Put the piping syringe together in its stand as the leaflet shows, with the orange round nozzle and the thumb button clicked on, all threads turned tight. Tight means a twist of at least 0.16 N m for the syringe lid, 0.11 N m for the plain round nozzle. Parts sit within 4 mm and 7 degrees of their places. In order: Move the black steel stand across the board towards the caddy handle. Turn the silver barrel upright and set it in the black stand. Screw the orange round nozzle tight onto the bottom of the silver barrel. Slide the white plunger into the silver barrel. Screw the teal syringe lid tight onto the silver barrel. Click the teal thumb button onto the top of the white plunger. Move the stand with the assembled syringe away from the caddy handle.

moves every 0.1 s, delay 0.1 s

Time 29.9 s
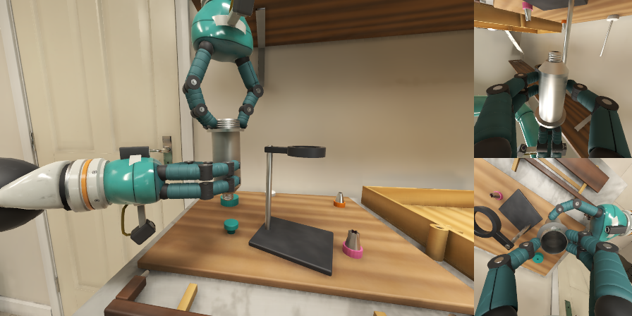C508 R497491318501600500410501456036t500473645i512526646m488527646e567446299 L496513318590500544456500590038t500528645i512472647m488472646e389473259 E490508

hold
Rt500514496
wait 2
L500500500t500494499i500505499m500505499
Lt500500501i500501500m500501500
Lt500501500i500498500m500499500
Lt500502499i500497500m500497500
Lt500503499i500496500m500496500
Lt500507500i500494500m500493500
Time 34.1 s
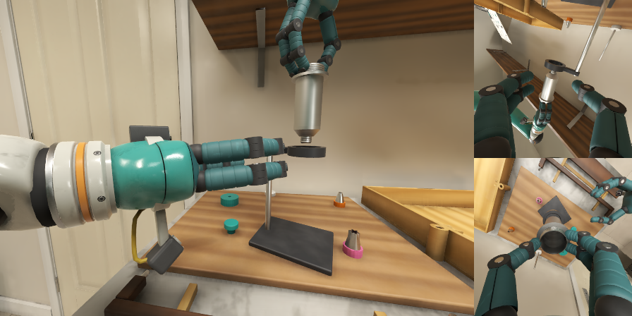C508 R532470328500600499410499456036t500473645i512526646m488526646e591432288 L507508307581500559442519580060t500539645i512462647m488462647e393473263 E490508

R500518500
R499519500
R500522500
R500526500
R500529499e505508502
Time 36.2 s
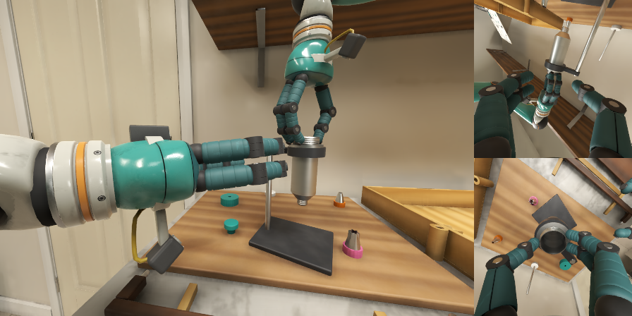C508 R532498328499600499410499456040t500470645i512528646m488528646e597443290 L507508307581500559442519580060t500539645i512462647m488462647e393473263 E490508

Rt500496500i500506500m500506500
Ri500506500
Ri500502500m500502500
R500499500
R500498500i500499500m500500501
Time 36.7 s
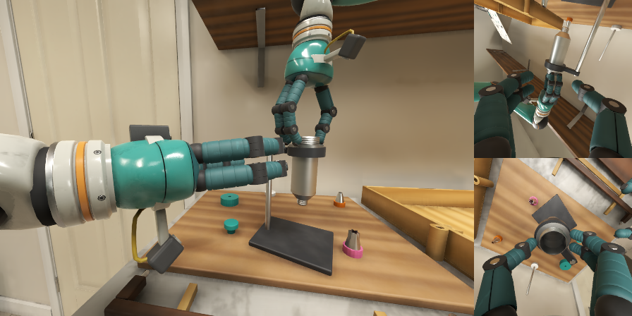C508 R532498328499600499410499456051t500466645i512534646m488533646e596443290 L507508307581500559442519580060t500539645i512462647m488462647e393473263 E490508

R500495500
R501491500m500499500
R502487501
R509488504t500505500i500496500m500495500
R519492508500499500500m500495500
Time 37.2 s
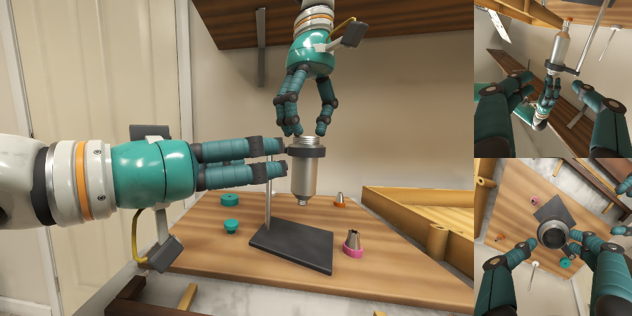C508 R532494328499600499410499456050t500466645i512533646m488533646e596442290 L507508307581500559442519580060t500539645i512462647m488462647e393473263 E490508

R530500515500498500500i500496500
R538508523500496500500t500503500e515506494
R542517530500494499500t500501500i500498500e512509497
R539524536500492499500e506514502
R534531538500491500500e500519507
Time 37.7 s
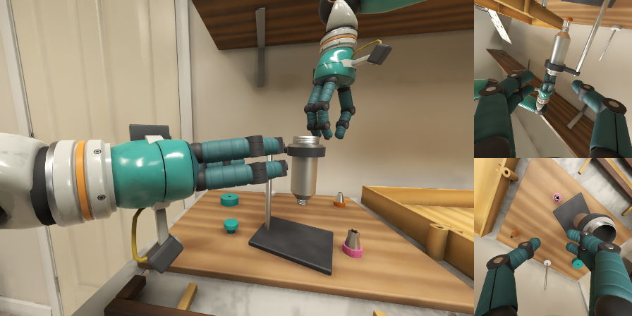C508 R551497340500600499414499450040t500471645i512529646m488528647e603444287 L507507307581500559442519580060t500539645i512462647m488462647e393473263 E490508

R530535539501491500500e495520510
R528539538501491499500e491522512
R527542536501490499500e488525514
R526541534501491500500e487525513
R526540530501493500500e485525512
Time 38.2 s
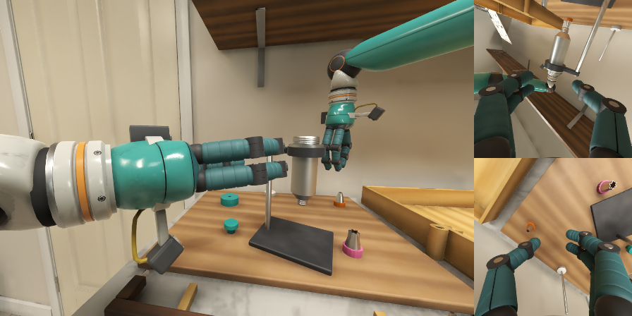C508 R567518361500600499424499435040t500471645i512528646m488528647e600457293 L507508307581500559442519580060t500539645i512462647m488462647e393474263 E490508

R523536523501495499500
R518525517501497500500
R511517510
R505509505
R502503502
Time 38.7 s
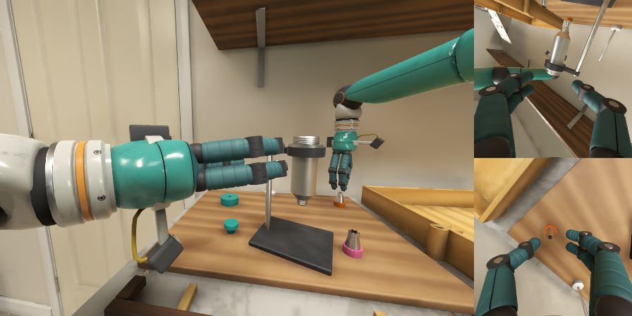C508 R577532371500600499428499431040t500471645i512528646m488528647e592468298 L507508307581500559442519580060t500539645i512462647m488462647e393473263 E490508

hold
hold
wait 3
R500502501
R500505502500499500500
R500511503
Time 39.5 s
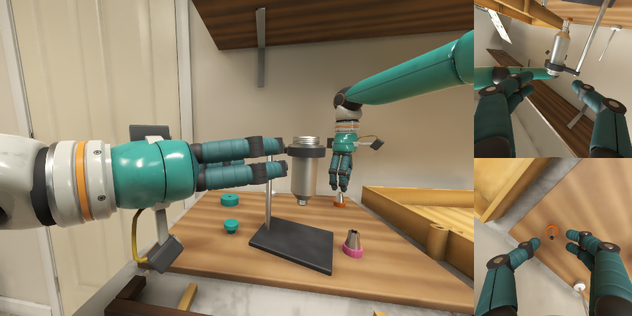C508 R577533371500600500428500431040t500471645i512528646m488528647e592469298 L507508307581500559442519580060t500539645i512462647m488462647e393473263 E490508

R499515503
R499518502501500500500
R500519502t500502500i500497500m500497500
R500517501t500503500i500498500m500498500
R500514500t500502500i500498500m500497500
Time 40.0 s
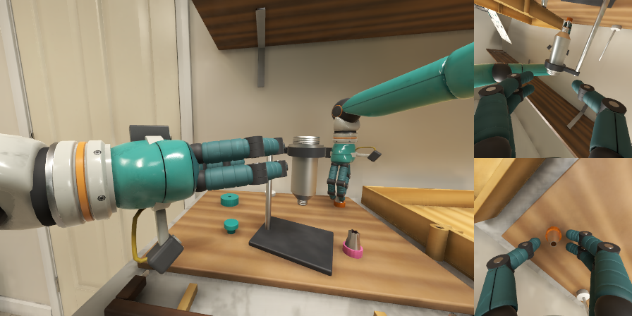C508 R577541372500600500428500430039t500472645i512528646m488528647e590473299 L507508307581500559442519580060t500539645i512462647m488462647e393473263 E490508

R500509500t500503500i500498500m500497500
R500504500t500500501i500499500m500499500
R500502500t500499500
Rt500504500i500497500m500496500
Rt500506500i500496501m500495500
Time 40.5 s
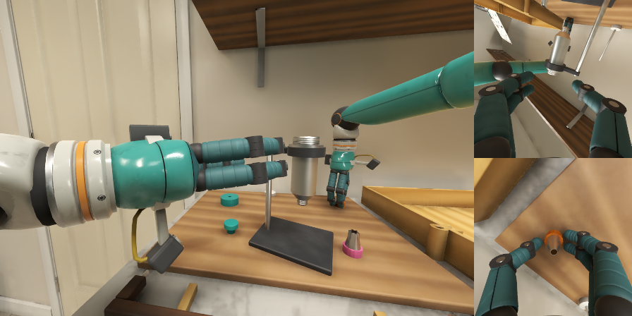C508 R577546372500600500428500430034t500474646i512525646m488525647e589476299 L507508307581500559442519580060t500539645i512462647m488462647e393473263 E490508

Ri500496500m500495500
Rt500505500i500495500m500495500
Rt500501500i500495500m500495500
Rt500503499i500499500m500499500
Rt500507497i500496498m500497498
Rt500512496i500494498m500494498
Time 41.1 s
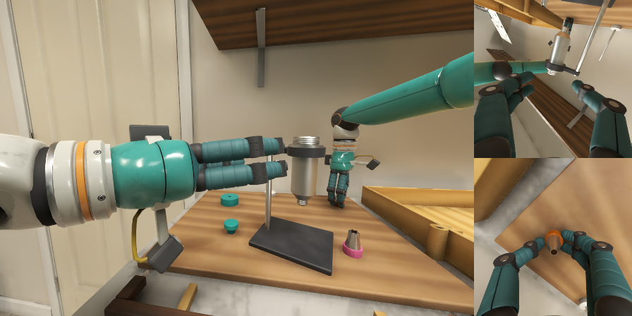C508 R577546372500600500428500430024t500479646i512521647m488519647e589476299 L507508307581500559442519580060t500539645i512462647m488462647e393473263 E490508

Rt500512496i500492497m500492497
Ri500491497
Rm500492497
hold
hold
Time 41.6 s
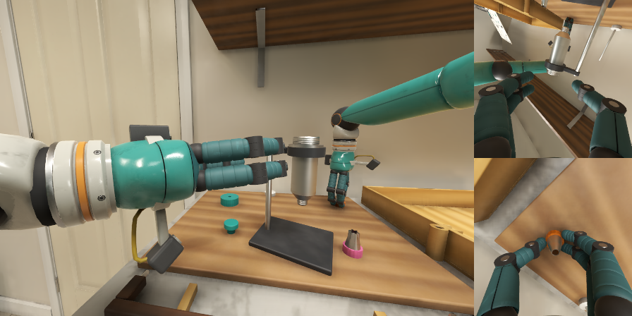C508 R577546372500600500428500430021t500482645i512521646m488519646e589476299 L507508307581500559442519580060t500539645i512462647m488462647e393473263 E490508

R500497500 L506503499500499500500
R500493500 L514507498500498500500
R500489497500499500500 L526512498500496500500
R500485492499498500500 L538517497500494500500
R500479483497497501500e520481492 L548520496499492500500e556529529
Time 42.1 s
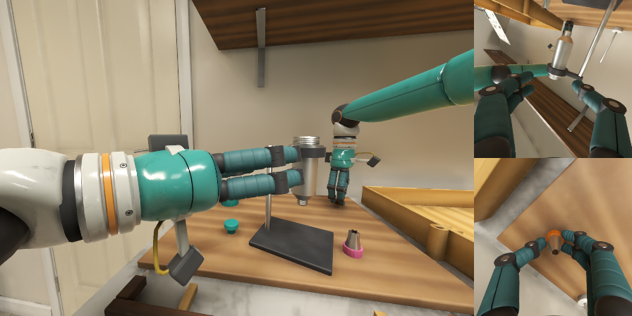C508 R577543372500600500429500430021t500481645i512521646m488519646e591474299 L513510306579500561440519578060t500539645i512462647m488462647e399477268 E490508

R499475473496496503500e529477486 L555521497499491500500e565531526
R499471462495494504500e536476480 L558517502500491500500e569529519
R498468455494493504500e537477476 L558513507500491500500e568525512
R498467453494492505500e533479475 L555508515500491500500e564518506
R498469454494492505500 L553504524499491500500e560512501
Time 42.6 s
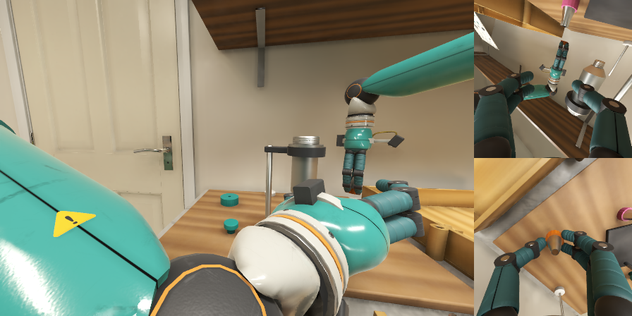C508 R576529355496600494436493424021t500481645i512521646m488519646e606463290 L542520307569499573429519568060t500539645i512462647m488462647e433493280 E490508

R498473463495494504500 L548500531499492500500e554506497
R498481473496496503500 L541499534499493501500e547503495
R498490485497497502500 L530499531500494500500e537501495
R499496494 L521499524500496500500
L511499515500498500500
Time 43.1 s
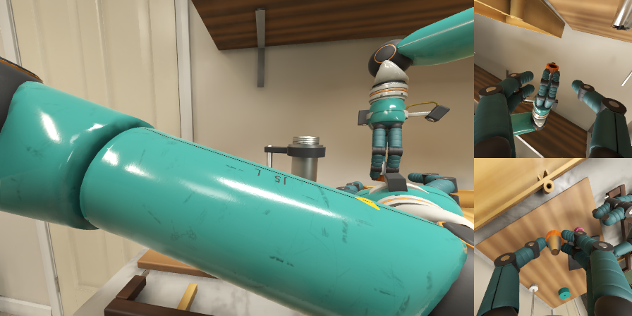C508 R575517338491599486445484418021t500481645i512521646m488519646e617456280 L566520322558500582420519557060t500539645i512462647m488462647e461497278 E490508

R500498500 L504499507500499500500
hold
R500500500
hold
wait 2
L501498501
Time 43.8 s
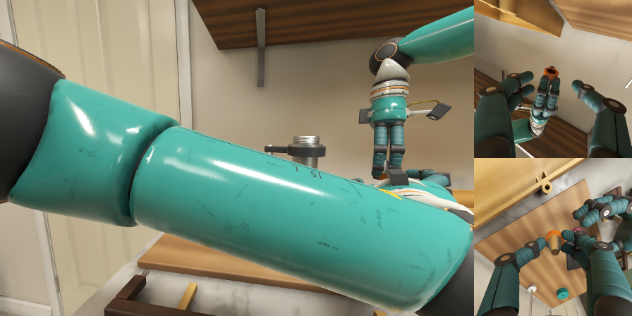C508 R576516337491599485445483418021t500481645i512521646m488519646e617456280 L569520326556500583419519555060t500539645i512462647m488462647e465497277 E490508

L503497503
L506497506501500501500
L508497508
L510497511501500500500
L510497513t500496500i500504500m500504500
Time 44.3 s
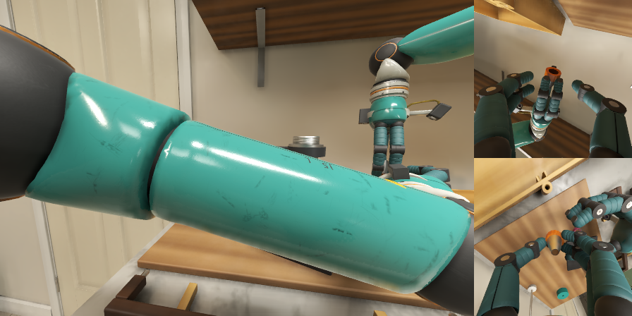C508 R576516337491599485445483418021t500481645i512521646m488519646e617456280 L572519329556499583418518555060t500539645i512462647m488462647e467496277 E490508

L509498512t500495500i500510500m500505500
L507499510t500495500i500505500m500505500
L505500507t500495500i500505500m500505500
L502500504t500495500i500504500m500505500
L501500502t500499500i500501500m500501500
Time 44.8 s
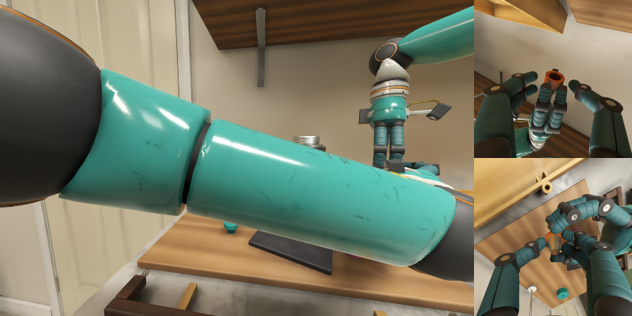C508 R576516337491599485445483418021t500481645i512521646m488519646e617456280 L576518334556499583418518555047t500533645i512469647m488468647e472496276 E490508

Lt500496499i500504499m500503499
Lt500498500i500501500m500503500
Lt500496499i500503499
Lt500498500i500503500
Lt500496500i500504500m500505500
Li500504501
Lt500496500i500504500m500505500
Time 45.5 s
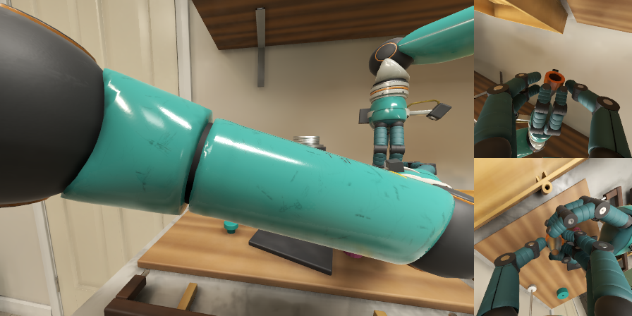C508 R576516337491599485445483418021t500481645i512521646m488519646e617456280 L576518335556499583418518555037t500527645i512474646m488473647e473496275 E490508

Lt500496500i500505500m500505500
Lt500496501i500505500m500505500
Lt500496501i500505500m500505500
Lt500501500i500505500m500505500
Li500500499m500505500
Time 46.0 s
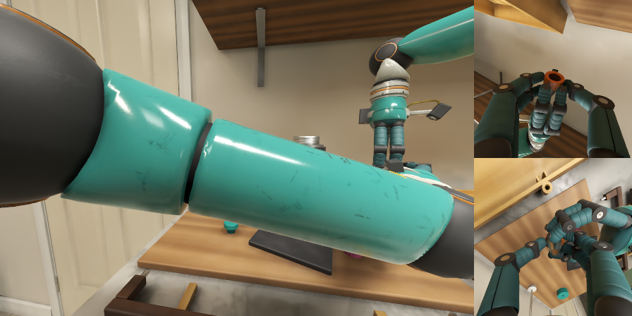C508 R576516337491599485445483418021t500481645i512521646m488519646e617456280 L576518335556499583418518555025t500522646i512480647m488480647e473496275 E490508

Lt500494498i500503499m500502499
Lt500488497i500506498m500504498
Lt500484495i500510497m500507497
Li500511497m500509497
hold
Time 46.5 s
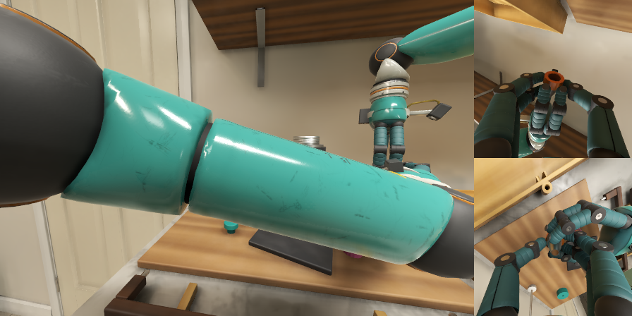C508 R576516337491599485445483418021t500481645i512521646m488519646e617456280 L576518335556499583418518555022t500521645i512481646m488482646e473496275 E490508

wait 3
L501500499
hold
hold
Rt500507498i500493498m500495499
Rt500502499i500497499m500498499
Rt500499500i500501500m500501500
Rt500498500i500502500m500502500
Rt500497500i500503500m500503500 L500500499
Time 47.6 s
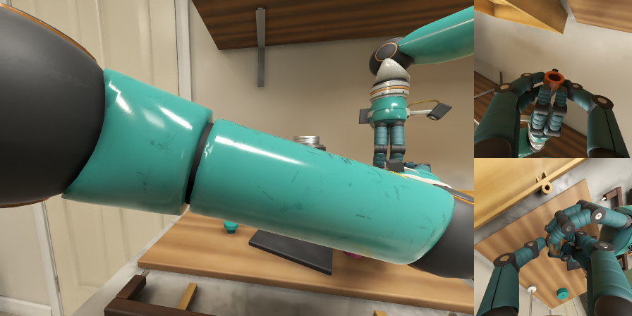C508 R576516337491599485445483418024t500480645i512522647m488520646e617456280 L576518335556499583418518555022t500520645i512481647m488482646e473496275 E490508

Rt500496500i500504500m500504500
Rt500493500i500506500m500507500
Rm500508500
Ri500501500m500508501
Rm500506501
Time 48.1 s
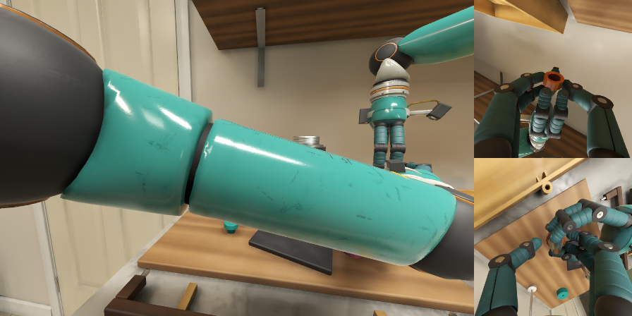C508 R576516337491599486445483418038t500473645i512529647m488527646e617456280 L576518334556499583419518555022t500520645i512481647m488482646e473496275 E490508

Rm500502501
R500497500i500499500m500498500
R501492501m500497500
R501485502
R500481503500498500500t500495500i500504500m500503500
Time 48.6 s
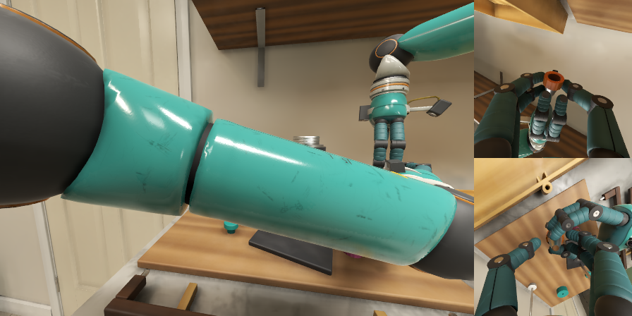C508 R576514338491599486445483418039t500472645i512527647m488528647e617455280 L576518334556499583418518555022t500520645i512481647m488482646e473496275 E490508

R494480503501493501500t500492500i500508500m500507500
R485482503503486501500i500507500 L500500500500500501500
R471483501505475501500 L499500497499500505500
R459483498506465502500 L498500494497500511500e498482505
R451479493507457502500 L495499489493500522500e498464509
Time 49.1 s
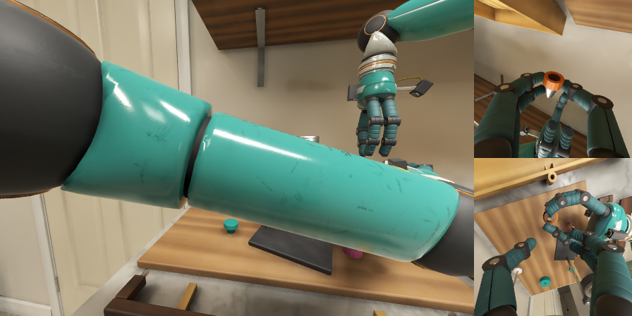C508 R567504339493599489472487405053t500465645i512534647m488534647e613453283 L576518333556503583418514555022t500520645i512481647m488482646e472495276 E490508

R449475489507453501500e479488512 L493499485490502532500e500448509
R453477486506455500500e479488511 L492500481489506536500e502441505
R458480485505460500500e480490509 L491501481488508538500t500488496i500511496m500509497
R463485486504465499500 L489503481488511539500
R468490487503472499500 L488505481488516538500
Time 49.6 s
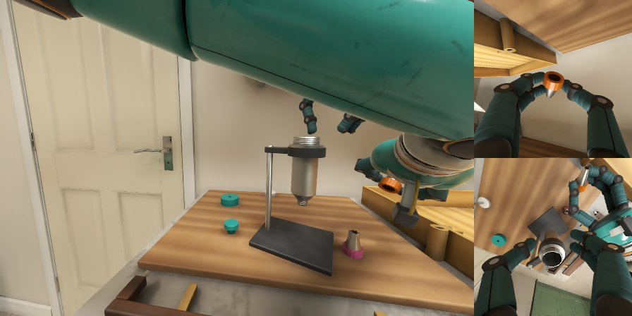C508 R542492332498600497550498413053t500464645i512535647m488535647e603448289 L571520325546549574426474562022t500520645i512481647m488482646e473468278 E490508

R474495489502479499500 L486507483489520536500
R483498493501488500500 L484507485490524534500
R492500497501495500500 L482510485493528532500
R497500499 L481511487496531529500
L479512489500532525500
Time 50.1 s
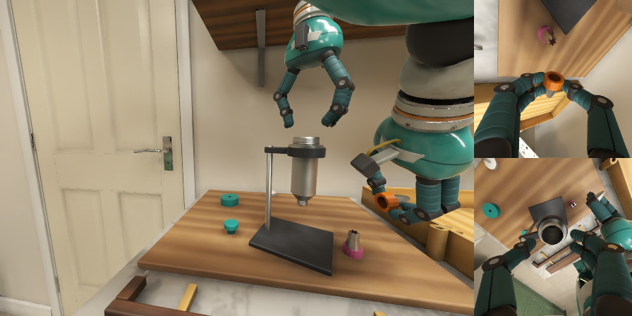C508 R532490328500600501572500430053t500464645i512535647m488535647e596447292 L562525316528583548484454588021t500520645i512481647m488482646e476452275 E490508

R500500500 L477513492505533521500
L477514494510534518500
L476514497515534516500
L475514498521533515500
L474514500526532514500
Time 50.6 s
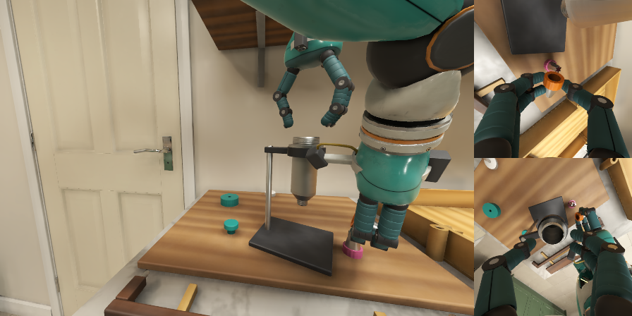C508 R532490328500600501571500430053t500464645i512535647m488535647e596447292 L549532313525584548554447565021t500520645i512481647m488482646e469450277 E490508

L475513503530531514500
L475511506533528513500
L476509507537525513500
L477506510541522514500
L480504511542519514500
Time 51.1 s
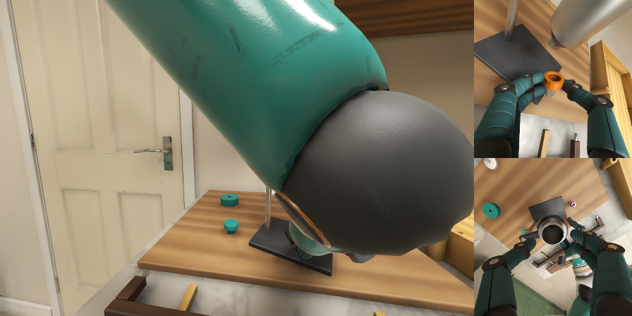C508 R532490328500600500571500430053t500464645i512535647m488535647e596447292 L536537316538553575586450492021t500520645i512481647m488482646e464449278 E490508

L484501509537514512500
L488500507529509510500
L493499505518504506500
L497500503508501503500
L499500501503500501500
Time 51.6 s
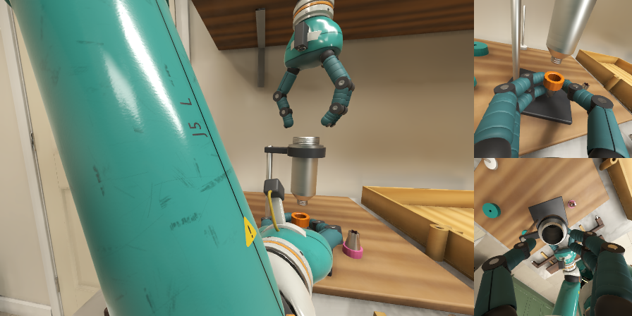C508 R532490328500600500571500430053t500464645i512535647m488535647e596447292 L529537320548518586587481455021t500520645i512481647m488482646e470458278 E490508

hold
hold
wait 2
R500502500 L501500502t500487496i500513495m500511496
R499505501 L502500505t500486495
R499509501499500501500 L504499508t500485495i500514495m500512496
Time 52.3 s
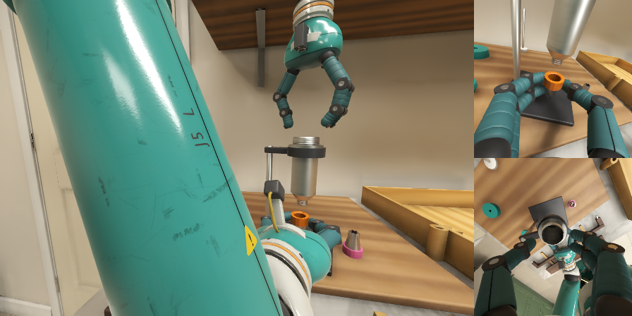C508 R532491328500600501571500430053t500464645i512535647m488535647e596447292 L529537321548517586587482455021t500520645i512481646m488483646e470459278 E490508

R499511501m500499500 L506499510i500513495m500511496
R500512500t500505499i500496499m500496499 L507499511501500501500
R500511500t500502500i500498500m500498500 L506499511
R500508501t500506499i500495499m500496499 L504498509
R500505500t500499500i500500501m500500501 L503497506
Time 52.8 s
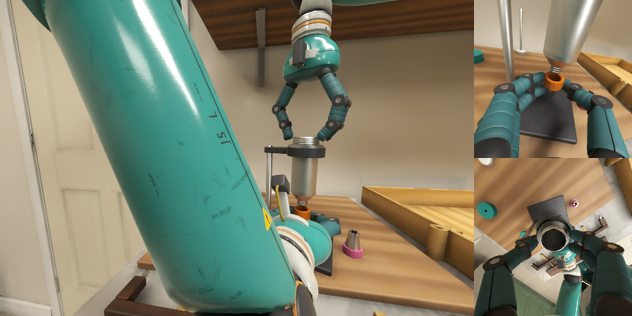C508 R531497328499600500571500430048t500467645i512532646m488532646e596449293 L532536326548517586588483455021t500520645i512482646m488483646e471459278 E490508

Rm500501500 L502497503
R500501500m500501500 L500497501
L500497501
L500497500
L500497500
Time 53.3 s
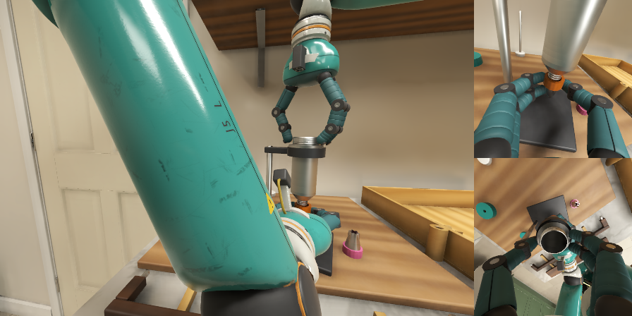C508 R531498328499600500571500430049t500466645i512533647m488532646e597450293 L533535327548517586588483455021t500520645i512482646m488483646e471458278 E490508

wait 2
Rt500503500i500495499m500496500
Rt500504500i500494499m500495500
hold
Rt500504500i500500501m500495500
Rt500504500i500501500m500501500
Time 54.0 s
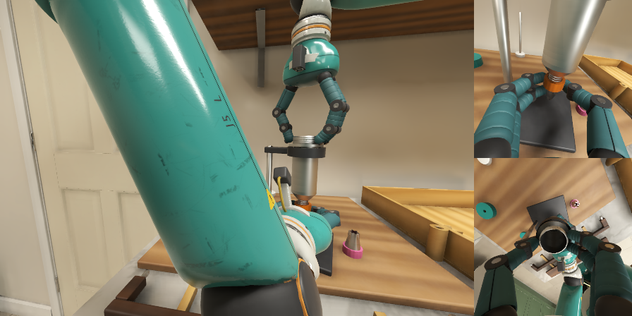C508 R531498328499600500571500430042t500469645i512529647m488529646e597450293 L533534327548517586588483455019t500519645i512483646m488484645e471457278 E490508

Rt500504500m500501500
Rt500504499i500495499m500495499
Rt500509498i500490498m500490498
Rt500515495i500485496m500486496
hold
Ri500485496m500486496
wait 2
Rt500513496i500487497m500487497
Rt500506499i500493499m500494499
Rt500497501i500501500m500501500
Rt500494501i500503500m500504500
Rt500494501
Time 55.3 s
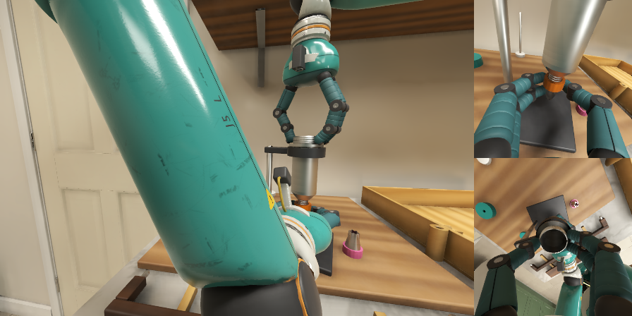C508 R531498328500600499571500430040t500472645i512529647m488529647e596450293 L533534327548517586588483455019t500519645i512483646m488484646e471457278 E490508

Rt500496500
hold
hold
R500499500
R500498500 L500500501501500500500
R500498500501500499500 L500500502502500499500
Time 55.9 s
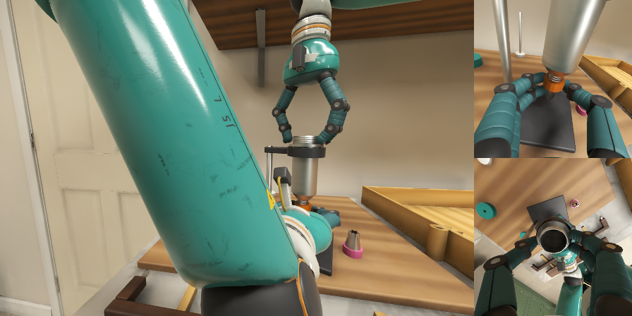C508 R531497328499600500571500430049t500466646i512532647m488532647e597450293 L533534327548517586588483455019t500519645i512483646m488484645e471457278 E490508

L501500502502500499500
L501500502
hold
hold
Rt500505500i500495500m500496500
Rm500495500
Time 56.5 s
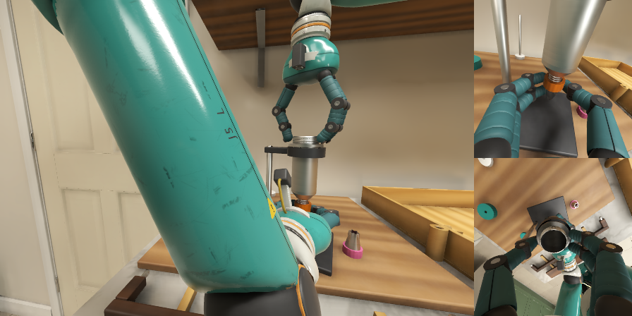C508 R531497328500600501571500430048t500466646i512532647m488532647e596450293 L533534328548514587587484454019t500519645i512483646m488484646e472459278 E490508

Rt500505500i500495500m500495500
Rt500505500i500495500m500495500
Rt500506500i500499500m500495500
Rt500502500i500498500m500499500
Rt500507497i500494498m500495498
Rt500513496i500488497m500490497 Lt500485494i500512496
Rt500517494i500486496m500487496
hold
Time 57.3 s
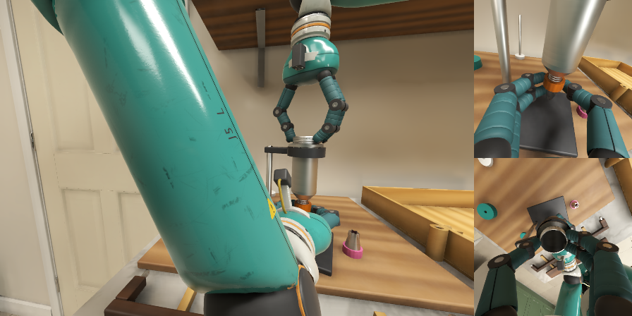C508 R531497328500600500571500430036t500473645i512527647m488526646e596450293 L533534328548514587587484454019t500519645i512483646m488484646e472459278 E490508

Rt500517495m500487497
Ri500486496
hold
R500499500500503500500e500496499
R500499500500514500500e500495499
R500500500500528500500
R500499500500543500500
R501499500501554500500e500492497
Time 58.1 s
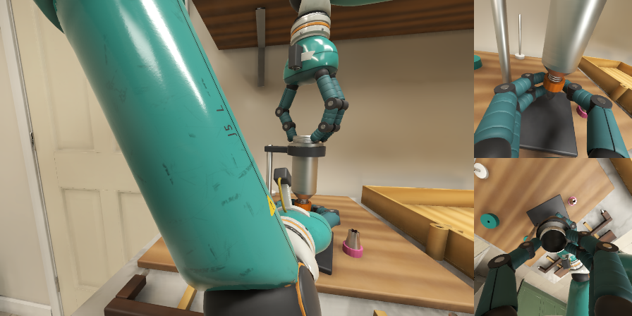C508 R531497328500600500555500416036t500473645i512526646m488526646e596448293 L533534328548514587587483454018t500519645i512483646m488484646e471458278 E490508

R501500500501558500500
R501499500500559500500
R501500500500560500500e498492498 L500500500
R500500500500559499500
R500499499500560499500
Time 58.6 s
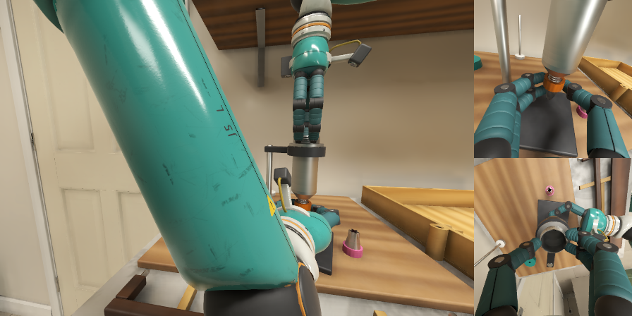C508 R532497328500600500453500412036t500473645i512526646m488526646e596445291 L533534328548514587587484454019t500519645i512483646m488484646e471458278 E490508

R500500499500559500500e500493497
R500499499501559500500
R500499499500560500500
R500499499500560500500e498491497 L499500500
R499499499500559500500
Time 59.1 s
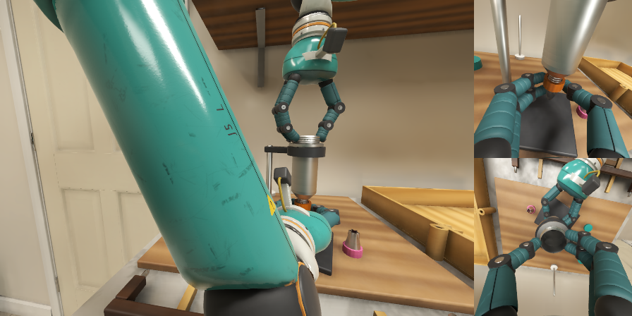C508 R532497328500600499400500504036t500473645i512526646m488526647e596441290 L533534328548514587587484454018t500519645i512483646m488484646e471458278 E490508

R499499499500559500500
R499500499500560500500e498492497 L500500500
R499499500500560499500
R498499500501560499500e497488495
R498500500501560500500
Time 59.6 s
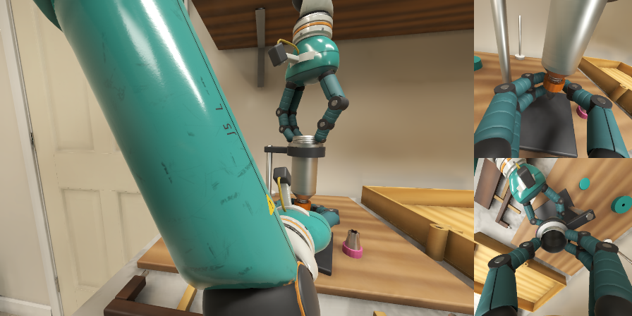C508 R532497328499600499459501591036t500473645i512526646m488526646e595437288 L533534328548514587587484454018t500519645i512483646m488484646e471458278 E490508

R498499500500557500500
R499499500500548500500
R499499501500536500500t500513496i500490497m500491497e496493498
R499499501500520500500t500504499i500497499m500497499
R499499500t500499500i500501500m500501500
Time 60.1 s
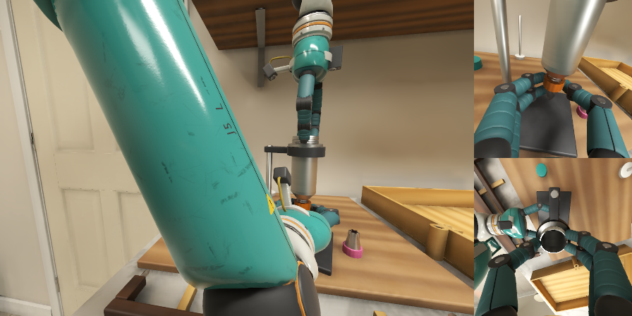C508 R531497328499600500550501586036t500473645i512526646m488526647e594433286 L533534328548514587587484454018t500519645i512483646m488484646e471458278 E490508

Rt500498500i500502500m500502500
Rt500497500i500503500m500503500
Rt500496500i500504500m500504500
Rt500495500i500504500m500505500 L500499500
Rm500503500
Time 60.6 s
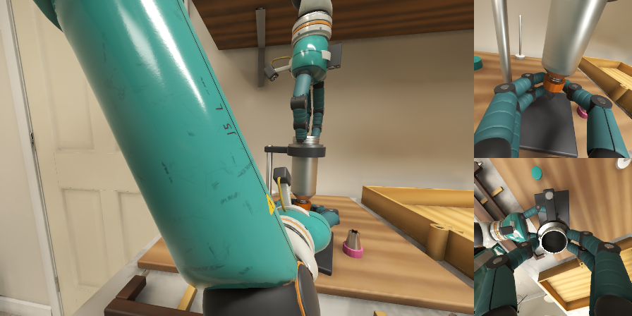C508 R531497328499600500555501583043t500469646i512530647m488530647e593432286 L533534328548514587587484454019t500519645i512483646m488484646e471458278 E490508

Rt500498500
hold
Li500511497m500510496
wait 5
L500499501
hold
hold
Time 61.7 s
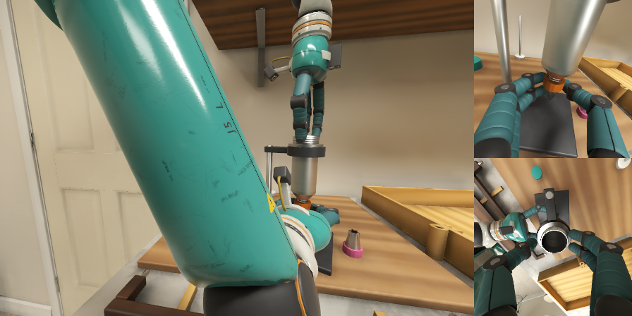C508 R531497328499600500555501583049t500466646i512533647m488532647e593432286 L533533328548514587587484454019t500519645i512483646m488484646e471458278 E490508

hold
R500500500500487500500 L499500500
R500500500500471500500
R500500500500457500500
R501500500500446500500e502507503
R501500500499441500500
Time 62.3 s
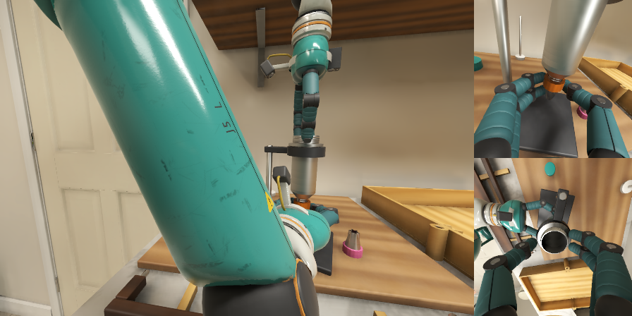C508 R531497328499600500520500598049t500466646i512533647m488533647e594434287 L533533328548514587587484454019t500519645i512483646m488484646e471458278 E490508

R501500500499441500500e502507503 L500500500
R501501500499441500500
R500500500499441500500
R500499500499440501500e501506502
R500500501500441501500
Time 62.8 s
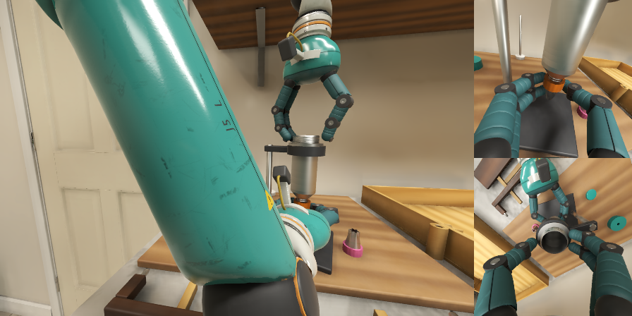C508 R532496328501600499421501561049t500466646i512533647m488533647e595439289 L533533328548514587587484454019t500519645i512483646m488484646e471458278 E490508

R500500501500441500500
R500502500499441500500e501508503 L500501500500500499500
R500501501499441500500
R500500501500441500500 L500500500500500500500
R499500500499440500500e501506502
